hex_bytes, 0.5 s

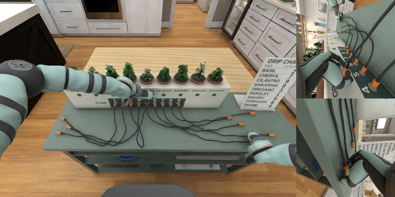R 531 629 249, 64 77 -5, 8 -1 100, 4, tips 14 28 91, 15 52 92, 5 37 62. L -6 519 447, -1 86 52, -100 -1 -1, 3, tips 16 -28 90, 16 -49 92, 6 -38 52. Base. Head 0 45. Camera 1411, 0 76 65, 100 0 0

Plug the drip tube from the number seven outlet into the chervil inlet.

8007FE809800800800FFF81B8B877E82C7497828008007CD7E17FD8088407D3855FF880E7AF7D280D82E7D5800800800800800800800800
